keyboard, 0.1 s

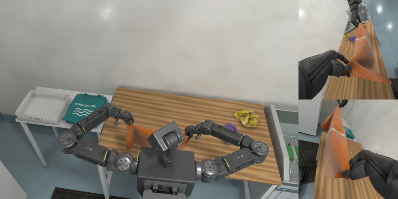R 289 1312 931, -9 99 -9, -70 0 72, 0, tips 13 31 105, 18 43 106, 2 41 105, -11 38 102, -24 40 92. L -95 1239 977, 3 100 2, -90 4 -43, 0, tips 19 -50 100, 17 -62 105, 4 -33 102, -11 -45 102, -24 -47 92. Base. Camera 1651, 2 72 69, 100 -3 0

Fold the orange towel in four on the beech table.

R> d3 r11 s2 i1 e1 l1 L> d2 f7 s2 q2
